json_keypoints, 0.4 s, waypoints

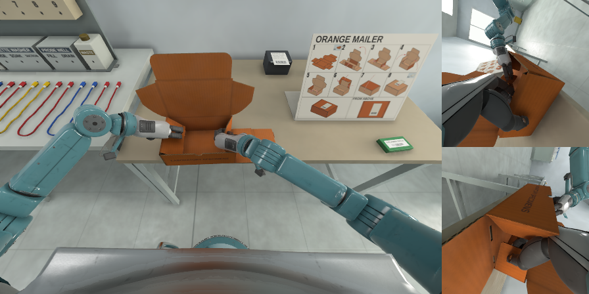R 520 -12 37, 85 -1 -52, 2 100 0, 0, tips 15 39 124, 22 53 126, 4 51 125. L 489 182 58, 47 -11 -88, -2 99 -13, 38, tips 15 -20 125, 21 -76 125, 4 -70 125. Base. Head 1 57. Camera 156 1 500, 55 1 -84, 2 -100 0
{"right": {"points": [418.0, -10.7, 99.8, 520.1, -22.3, 37.1, 520.5, -2.3, 37.2], "thumb": [14.7, 39.1, 123.9], "index": [21.9, 52.9, 125.6], "middle": [4.1, 50.5, 124.7]}, "left": {"points": [432.6, 195.4, 163.4, 488.6, 211.1, 54.5, 489.5, 153.4, 62.2], "thumb": [15.0, -19.6, 124.5], "index": [20.9, -75.8, 125.0], "middle": [3.7, -69.6, 124.8]}, "base": [0.0, 0.0, 0.000], "head": [0.017, 0.991]}

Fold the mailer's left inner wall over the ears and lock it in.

{"right": {"points": [419.9, -11.3, 87.9, 523.3, -23.3, 27.4, 523.7, -3.3, 27.4], "thumb": [17.4, 58.8, 115.9], "index": [20.0, 38.9, 119.6], "middle": [4.7, 45.8, 122.1]}, "left": {"points": [434.7, 191.6, 157.3, 491.8, 201.0, 50.3, 492.7, 162.4, 54.5], "thumb": [16.0, -37.5, 120.5], "index": [20.9, -65.8, 124.0], "middle": [4.7, -64.6, 123.8]}}
